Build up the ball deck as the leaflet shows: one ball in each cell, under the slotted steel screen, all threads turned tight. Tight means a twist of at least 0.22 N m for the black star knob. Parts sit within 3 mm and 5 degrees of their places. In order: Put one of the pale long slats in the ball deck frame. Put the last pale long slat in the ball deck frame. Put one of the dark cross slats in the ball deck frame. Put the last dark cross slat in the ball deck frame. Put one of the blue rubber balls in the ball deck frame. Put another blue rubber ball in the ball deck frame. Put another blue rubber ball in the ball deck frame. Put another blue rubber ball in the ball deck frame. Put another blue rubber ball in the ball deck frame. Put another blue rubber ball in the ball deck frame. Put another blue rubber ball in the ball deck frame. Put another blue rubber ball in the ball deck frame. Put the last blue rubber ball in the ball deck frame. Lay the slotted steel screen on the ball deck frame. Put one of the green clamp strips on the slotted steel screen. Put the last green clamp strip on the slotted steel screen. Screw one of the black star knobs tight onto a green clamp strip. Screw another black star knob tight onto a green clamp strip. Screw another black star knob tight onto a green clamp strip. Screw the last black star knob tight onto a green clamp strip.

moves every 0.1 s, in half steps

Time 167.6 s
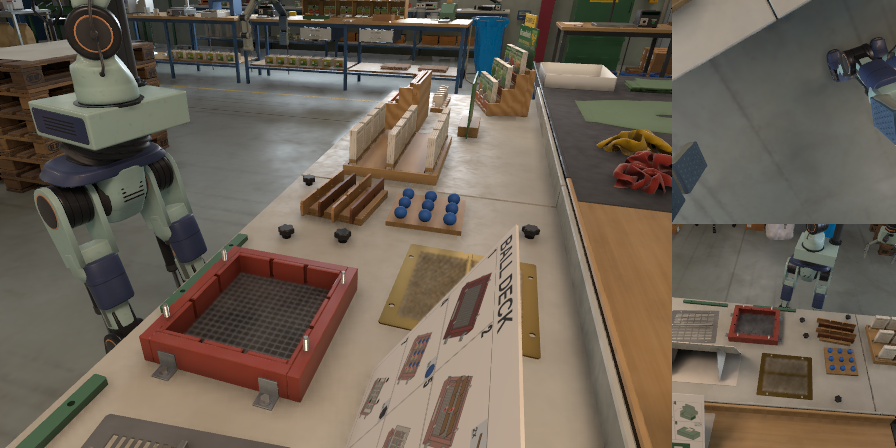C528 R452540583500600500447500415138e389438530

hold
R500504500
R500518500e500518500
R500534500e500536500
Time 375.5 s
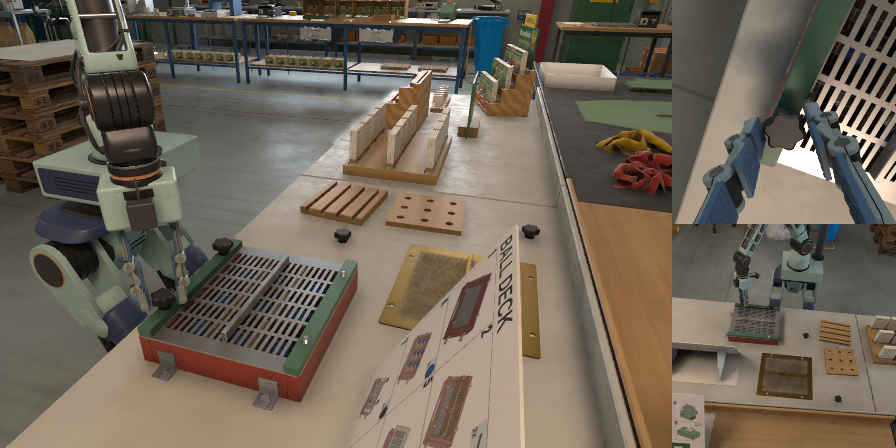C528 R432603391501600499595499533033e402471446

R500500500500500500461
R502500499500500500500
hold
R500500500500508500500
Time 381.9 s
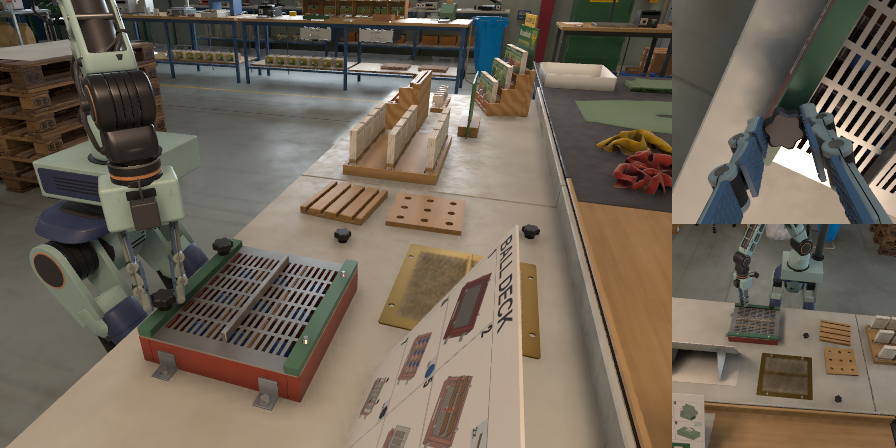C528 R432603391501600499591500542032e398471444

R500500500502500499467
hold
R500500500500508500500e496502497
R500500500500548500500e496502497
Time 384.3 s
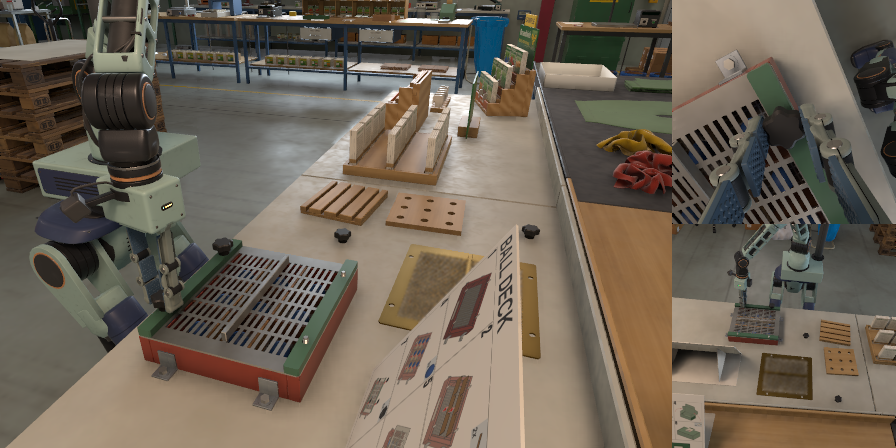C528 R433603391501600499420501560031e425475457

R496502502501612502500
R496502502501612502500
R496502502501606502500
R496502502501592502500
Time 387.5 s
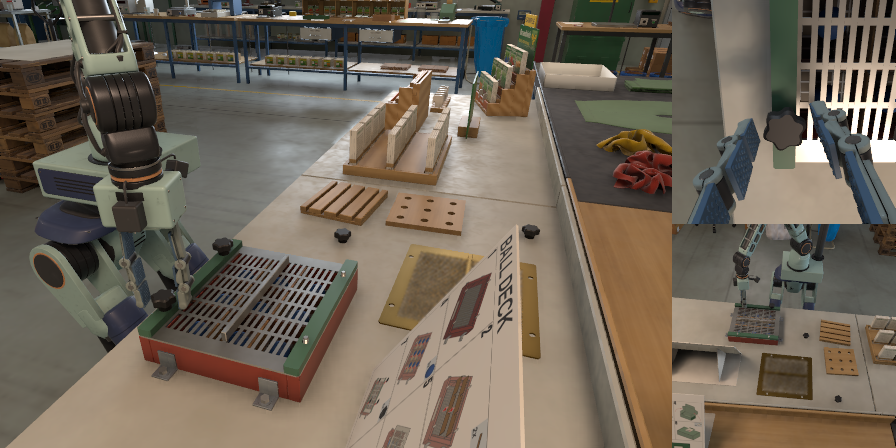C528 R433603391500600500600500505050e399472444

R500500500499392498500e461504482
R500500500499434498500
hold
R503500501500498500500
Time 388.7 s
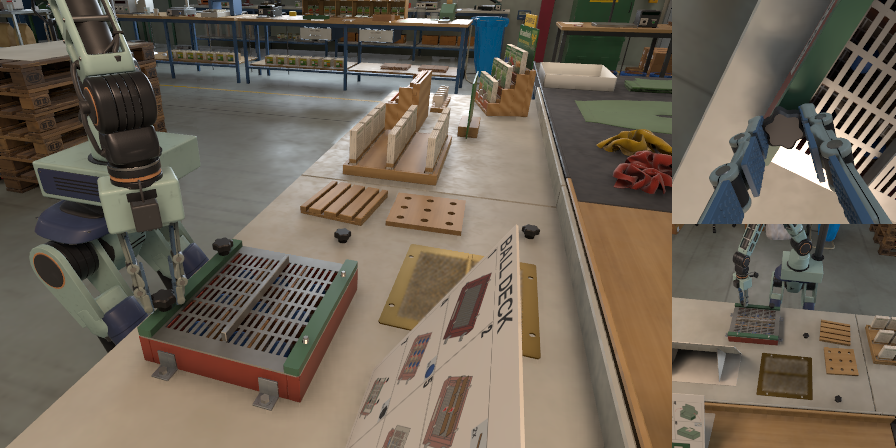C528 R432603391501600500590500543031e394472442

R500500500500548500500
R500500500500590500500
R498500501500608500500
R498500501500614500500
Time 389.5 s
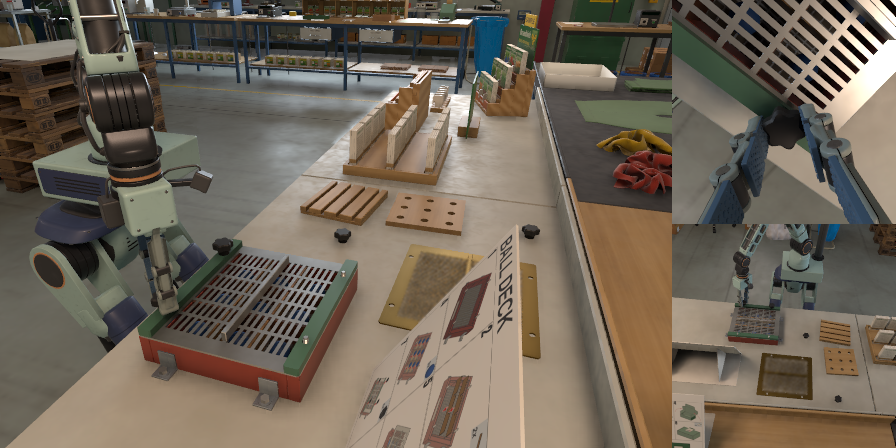C528 R433603391501600499548499412031e404471447

R496502502503614501500
R496502502503612501500
R496502502503610501500
R496502502503612501500
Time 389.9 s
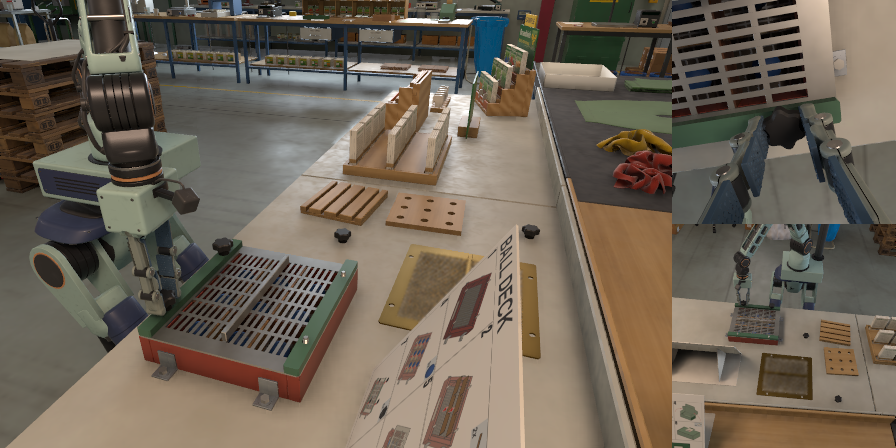C528 R433603391501600499467499406031e410471450

R496502502503614501500
R496502502503614501500
R496502502502614499500
R496502502502614499500
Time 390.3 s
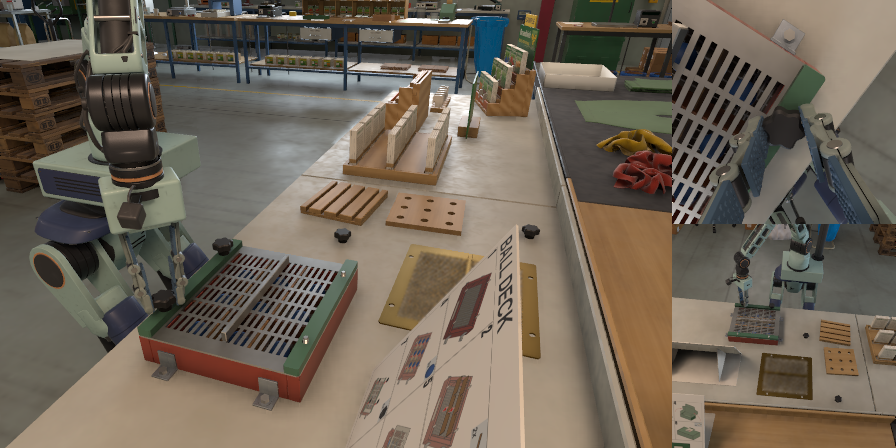C528 R433603391501600499407500464031e416472452

R496502502502614499500
R495502503502612499500
R495502503500612500500
R495502503500612500500
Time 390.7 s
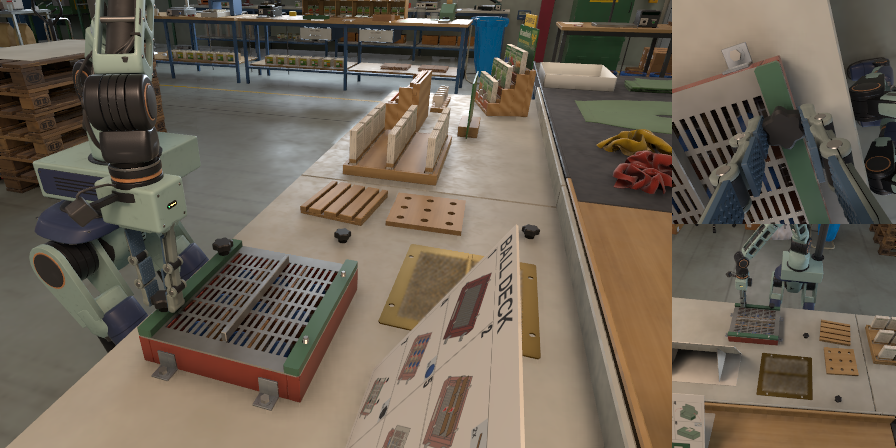C528 R433603391501600500411501545031e422474455

R495502503500612500500
R494502501501614502500
R494502501501612502500
R494502501501608502500
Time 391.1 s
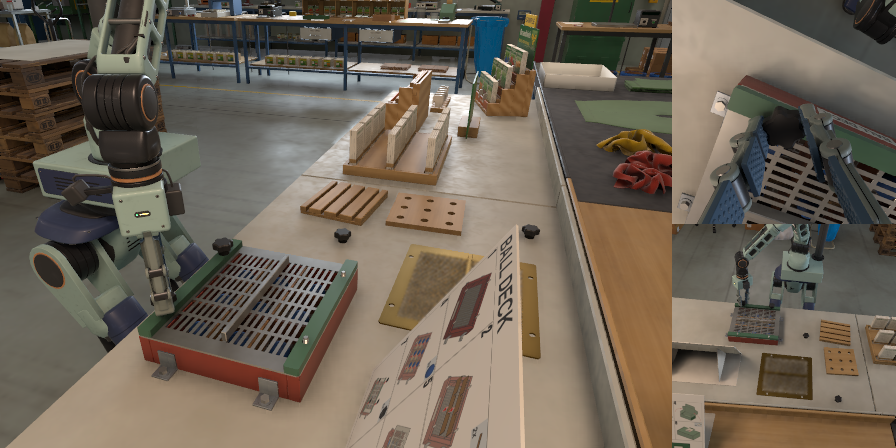C528 R433603391501600499475501597031e430477458

R494502501501592502500
R494502501501570502500
R494502501501542502500
hold
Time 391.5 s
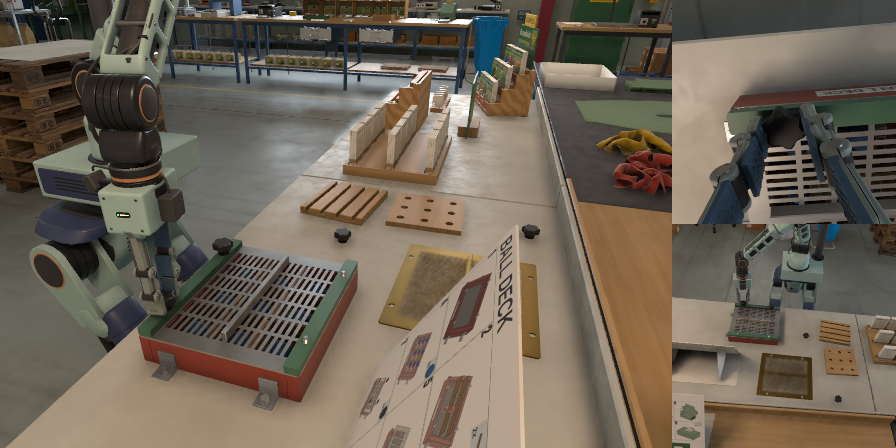C528 R433603391501600499515500599031e435479460

hold
R494502501500504500517
hold
hold
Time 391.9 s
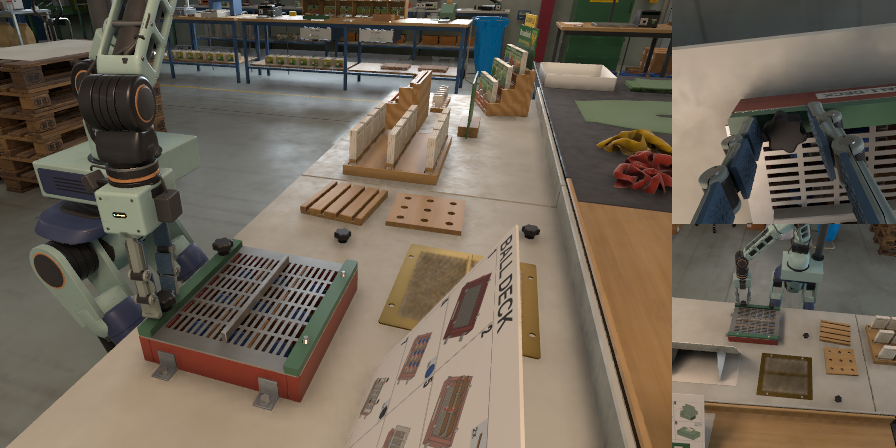C528 R432603391501600499517501599048e434479460

R500502500501502502500
hold
R500500500
hold
hold
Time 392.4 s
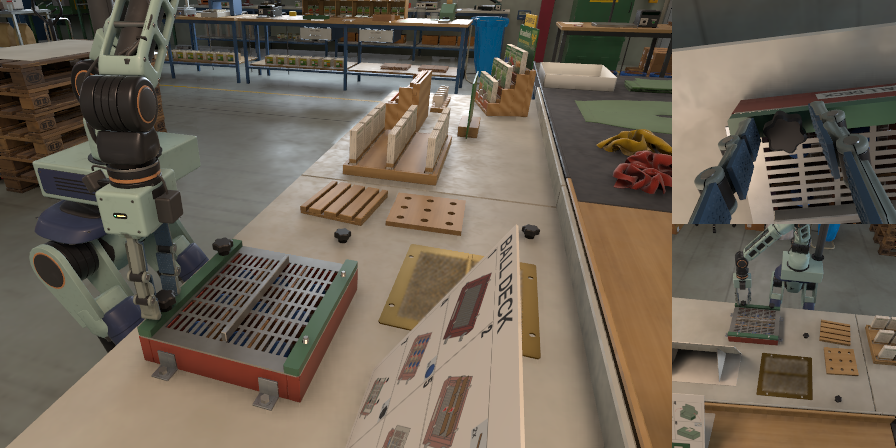C528 R432603391501600500518500598048e435479460

R500478500
R504456503500496500500
R520446521500472500500
R538450544500446500500
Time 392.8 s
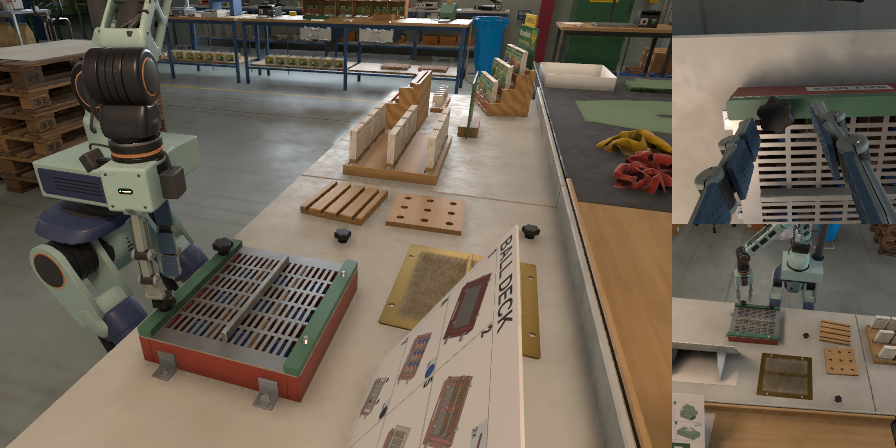C528 R435594394501600500503500600048e432475465

R558470565500418500500
R566494576500402500500
R574504584501394502500
R574502584501394502500
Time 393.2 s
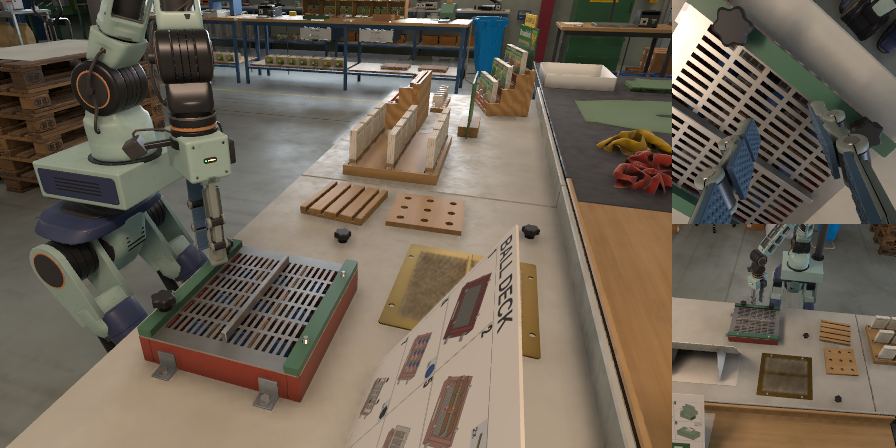C528 R450592411500600499435501576048e425468475

R571502583502396499500
R571502583502394499500
R572504584502394499500
R575504585500394500500
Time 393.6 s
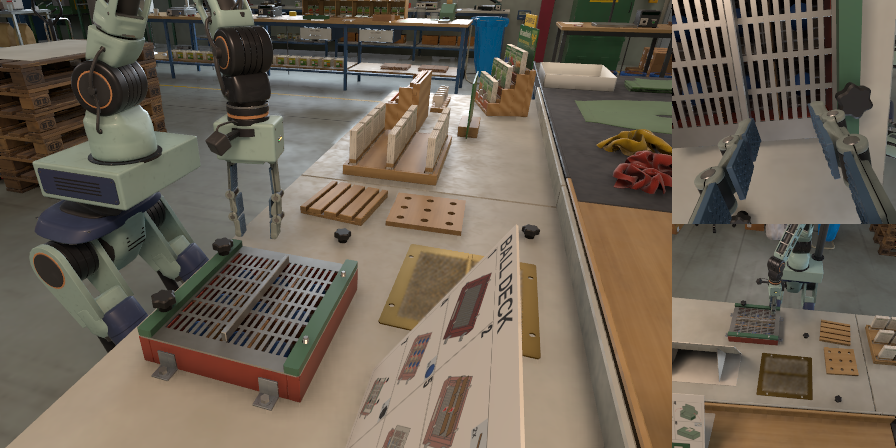C528 R466593429500600499400500506048e422466479

R572502584500396500500
R572502584502394499500
R572504584503392501500
R571504583503396501500
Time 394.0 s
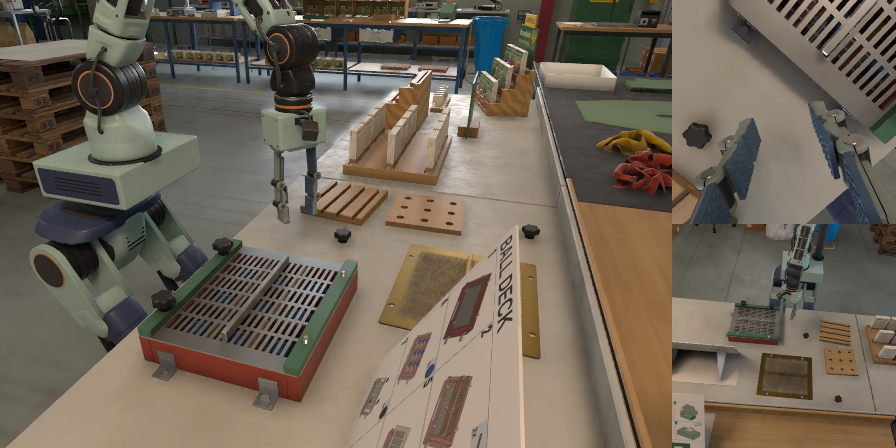C528 R482594447500600499427499432048e424467482

R575504585502394499500
R572506584502394499500
R566512576502402499500
R557522568502416499500
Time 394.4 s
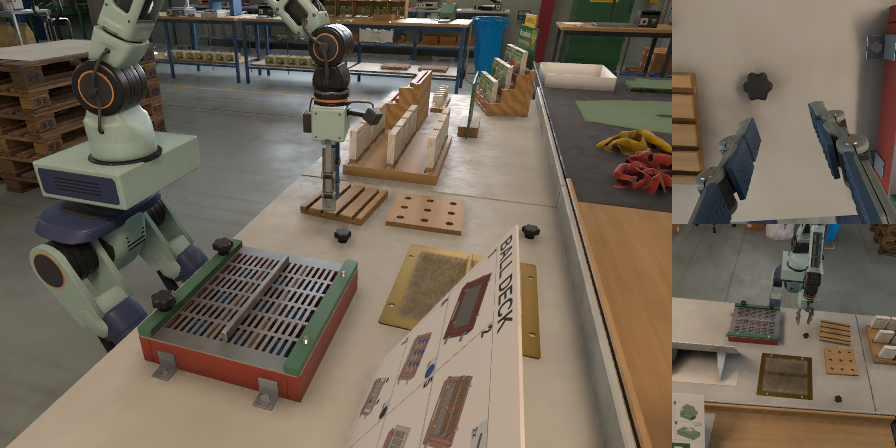C528 R497596465500600500494500400048e430470484

R538534544501446497500
R517540520501476497500
R503526505
hold
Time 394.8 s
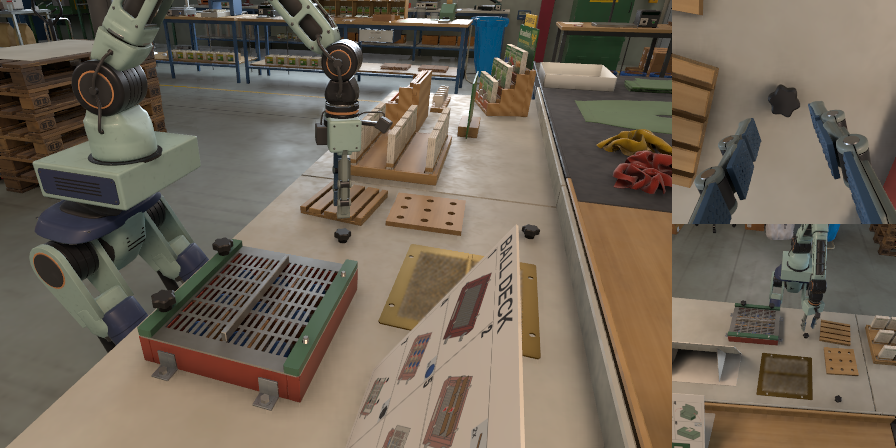C528 R501602469500600500512500401048e436474483

R499500498500500500500
hold
hold
R503520501
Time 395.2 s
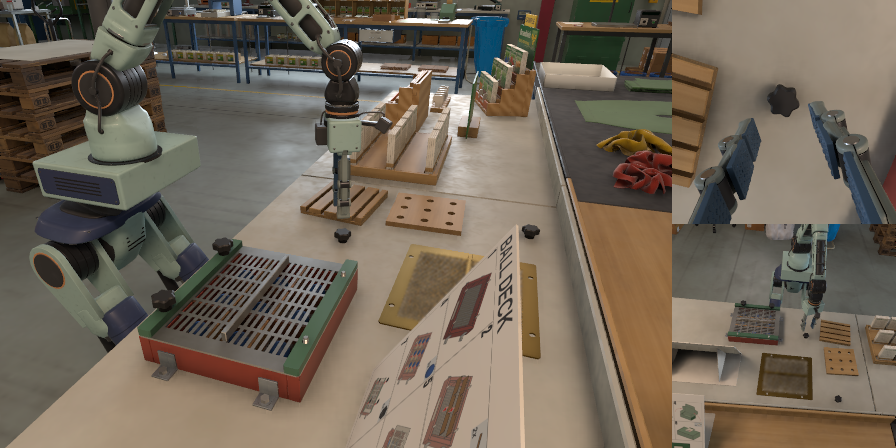C528 R501602469500600500513500401048e436474483

R504542500
R504554500
R503554501499498498500
R500550500
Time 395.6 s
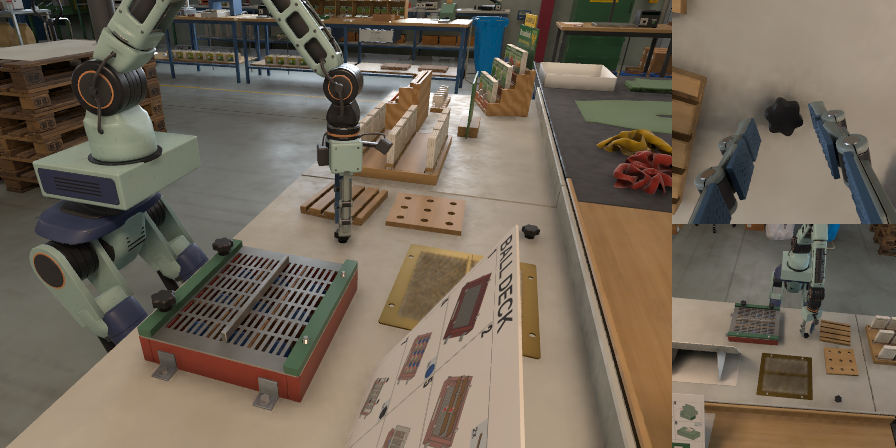C528 R501614469500600499513499401048e442479482

R500540500
R502522499
R500508500
R500500500
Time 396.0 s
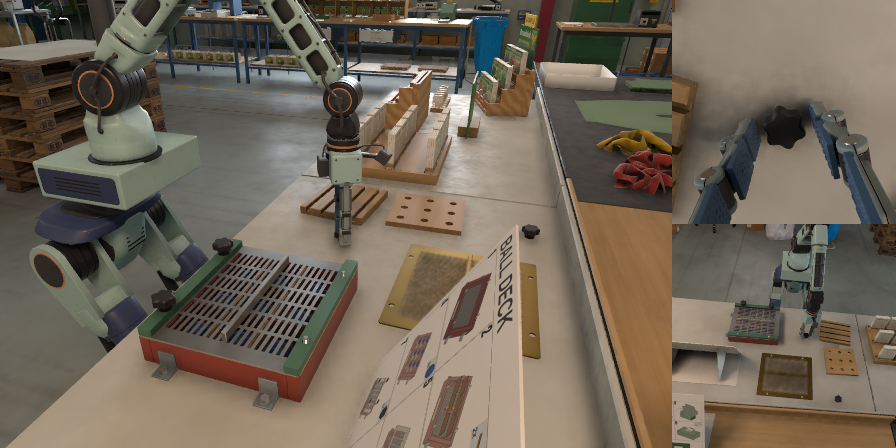C528 R501618469501600499513499401048e446482482

R500500500500500500460
R500498500500500500460
R500500500500500500460
R500500500500500500463
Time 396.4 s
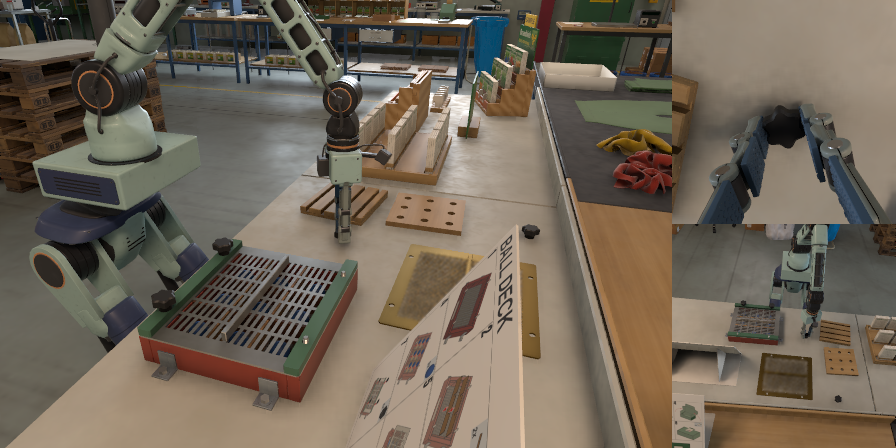C528 R502618469501600499513499401031e445482482

hold
hold
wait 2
R500476500
R500448500e473476509
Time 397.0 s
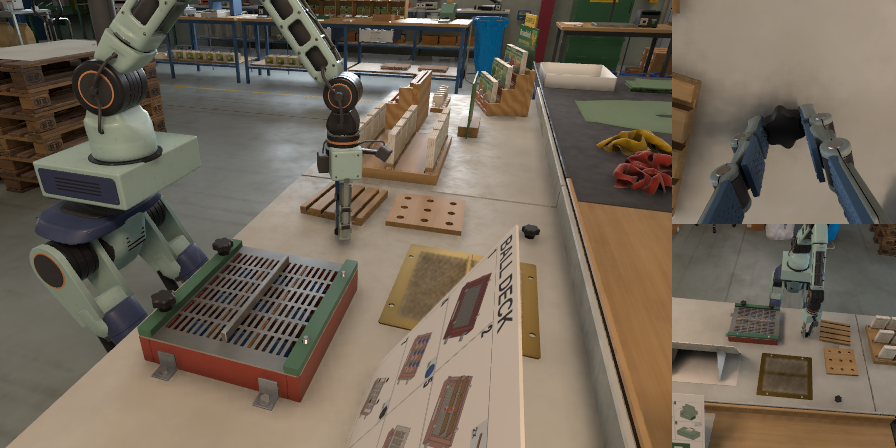C528 R502614469501600499513499401031e444481482

R499426498e463468512
R500416496501496502500e456466507
R501416475501474502500e457470491
R500428451500446500500
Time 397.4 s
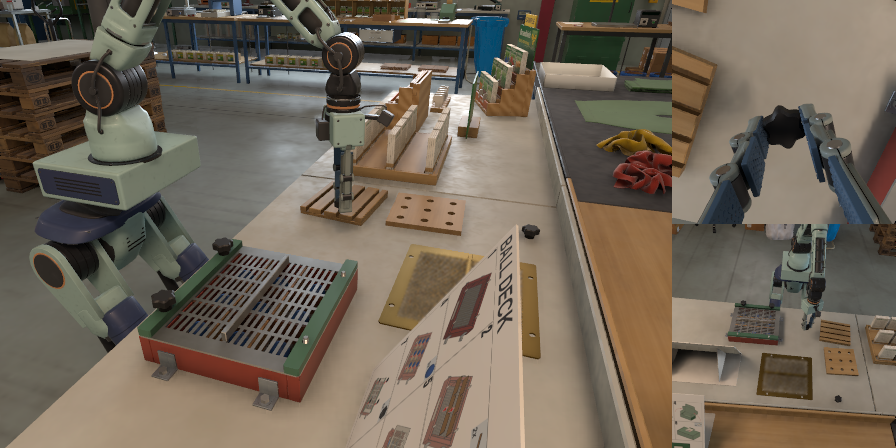C528 R501597465501600500527499404031e435473483

R498456425500418500500
R496486408500398500500
R496500399501388502500
R496502399500386500500
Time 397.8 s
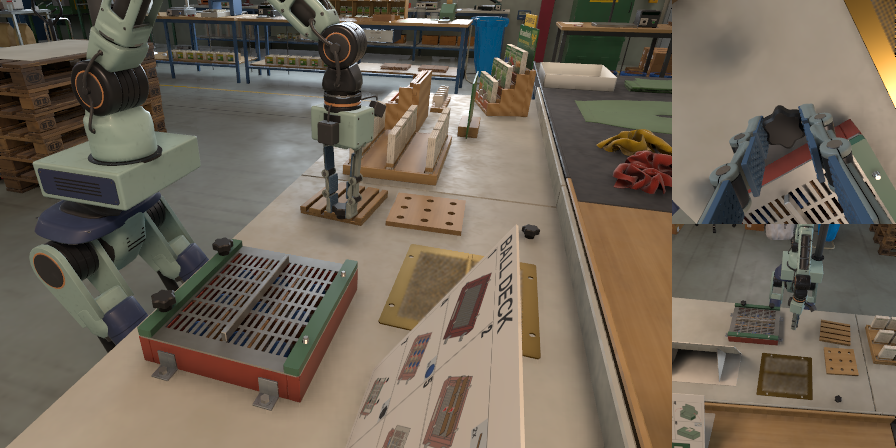C528 R500593445500600501586500449031e432474471

R495500397499384498500
R494500400499388498500
R496500403499392498500
R495504411497400499500
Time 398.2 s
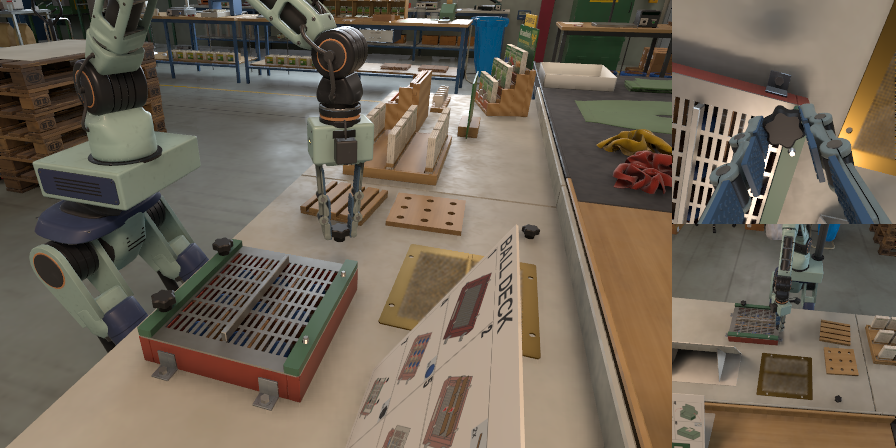C528 R499593424500600501596500529031e430478455

R497516437499426498500
R498524465499458498500
R501518484497480499500
R500506496
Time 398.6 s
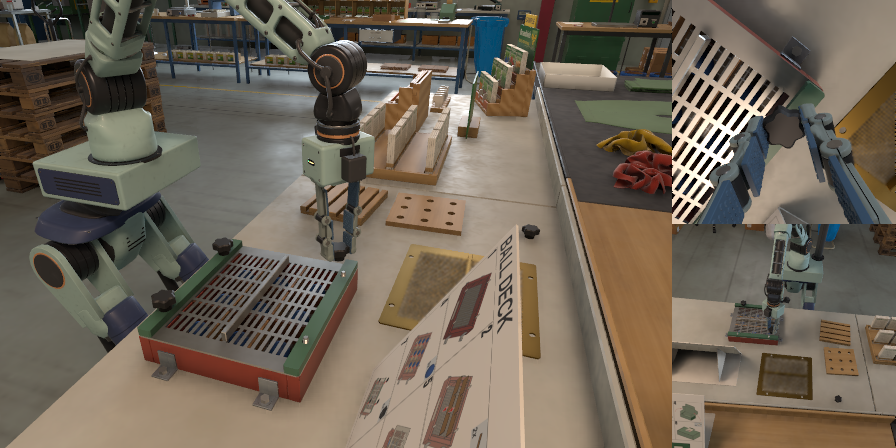C528 R498597417501600500583499555031e429482447

hold
R500500500500500500500
hold
R500502500
R504506491
R509508482
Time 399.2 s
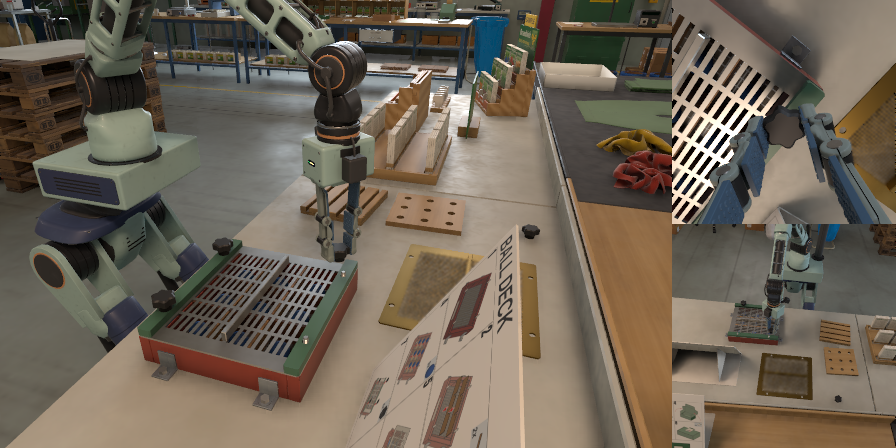C528 R499597416501600500583499555031e430483447

R509510478
R510510479
R504514491
R501516502
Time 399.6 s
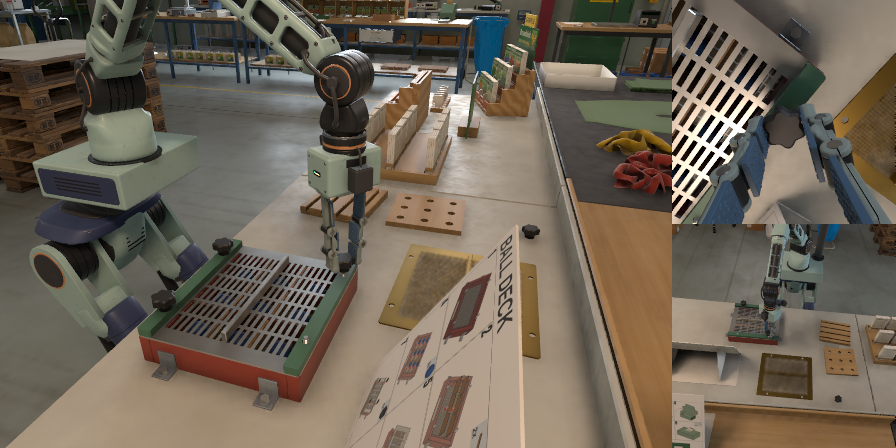C528 R500600412500600500583499555031e432486444

R498514505
R499510503
R498506501502500499500
hold
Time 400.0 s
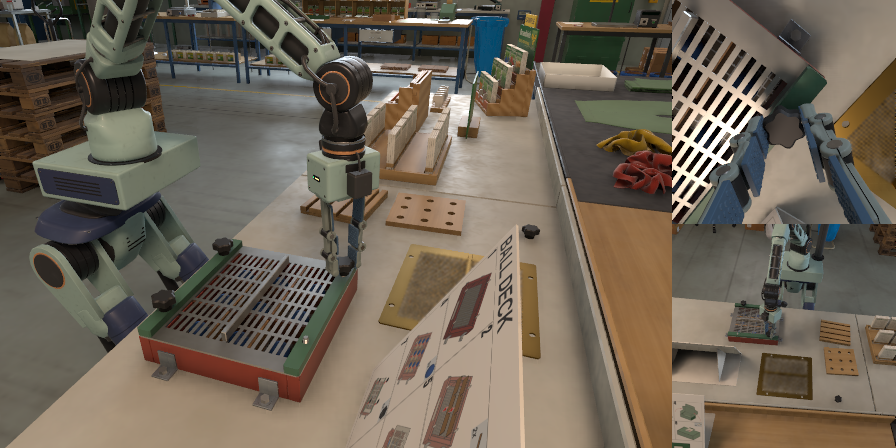C528 R500602413501600500583499555031e432487444

hold
R500506500502548499500
R502508499503598501500
R500508500503616501500
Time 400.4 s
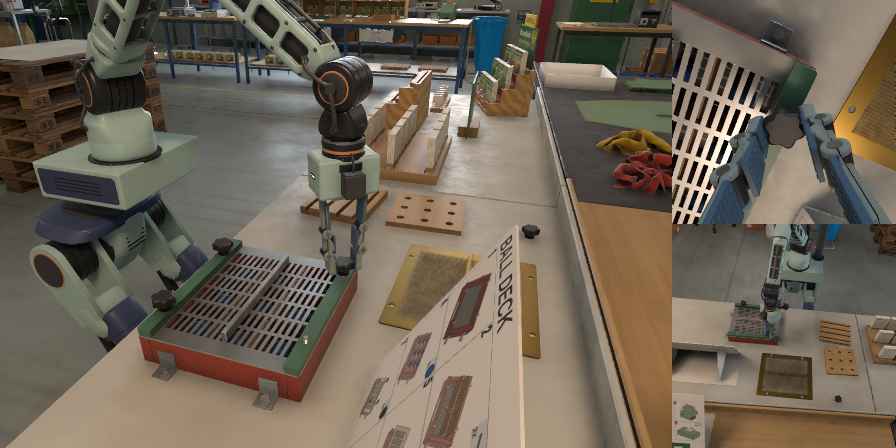C528 R500602413501600500597499523031e434486447

R501508502501618502500e524496535
R499508503501620502500e525498536
R497508504501620502500e523500531
R496508502501620502500e522502529
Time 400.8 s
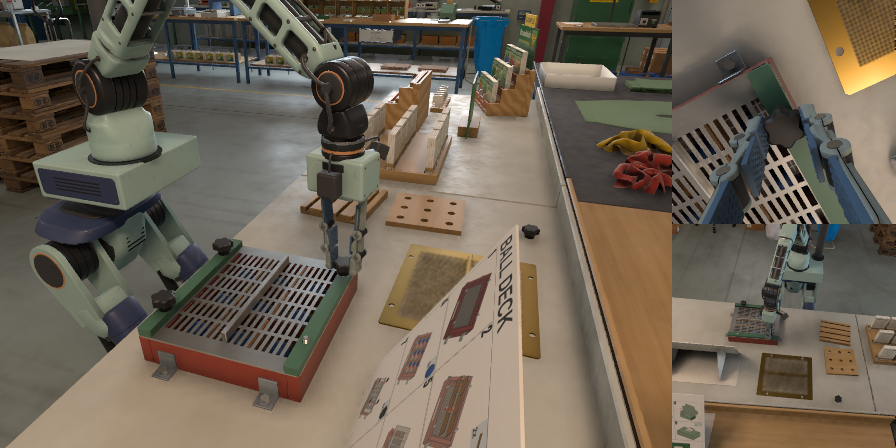C528 R500601413501600500580499440031e438485454

R496508500503620501500e523504527
R496508500503620501500
R495508498504620503500
R496508497502620504500
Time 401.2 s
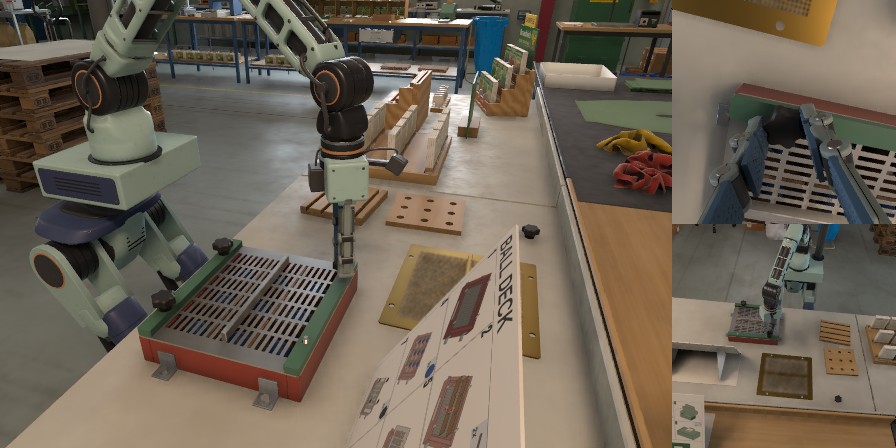C528 R501601413502600500504500400031e442485460

R496508497502620504500
R496508497502620504500
R496508500502622504500
R496508500501622502500
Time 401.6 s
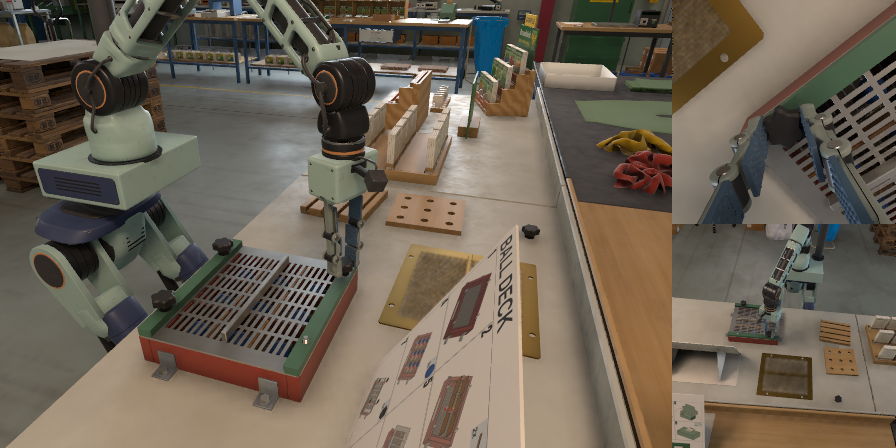C528 R501601413501600500424501434031e446487466

R496508500501620502500
R495506498503620501500
R495506498503618501500
R495504498501620502500
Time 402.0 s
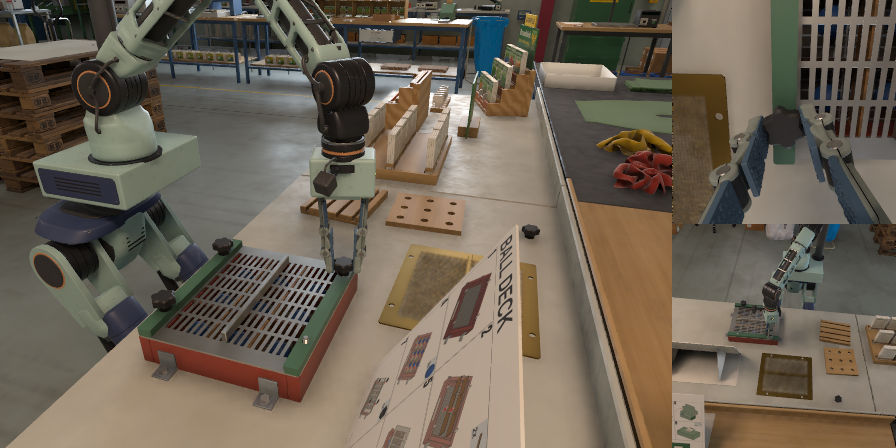C528 R501601413502600500401502517031e450489472

R495504498501620502500e527522531
R495504498501618502500
R495504498502616504500
R495504498502596504500
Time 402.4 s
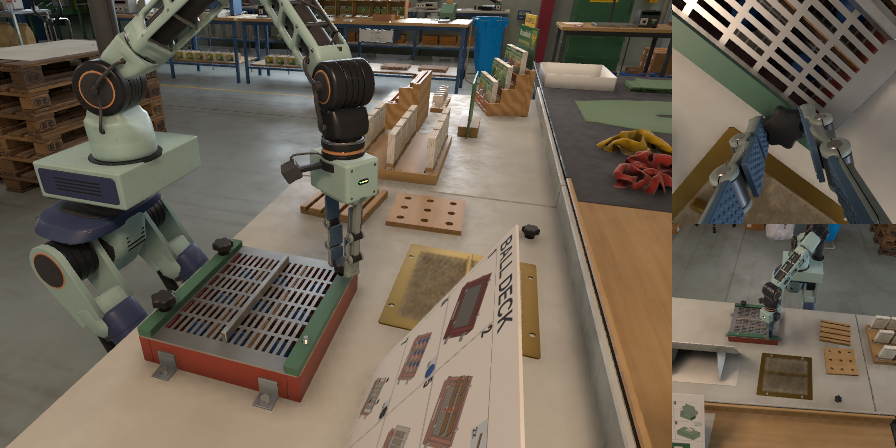C528 R501602413502600500450501587031e455493478

R495504498502574504519
R495504498501542502500
hold
hold
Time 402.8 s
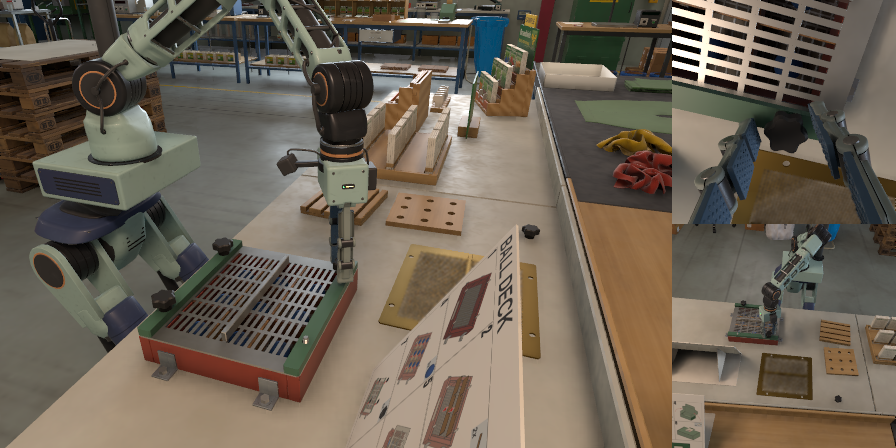C528 R500602413501600500482500598050e457495480

R500500500501494502500
R500500500500452500500
R500500500500408500500
R500500500500386500500
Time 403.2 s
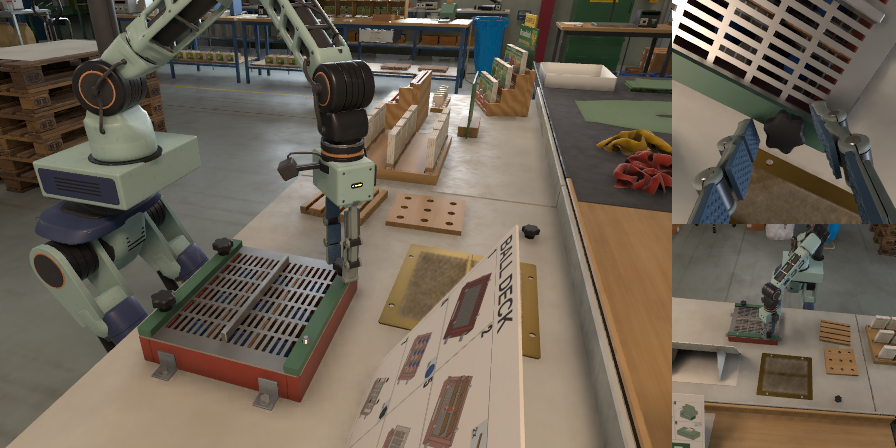C528 R500602413501600500449500586050e455493477

R502500499500386500500e484484477
R503500501501384497500
R501500502502384499500
R500500500500386500500
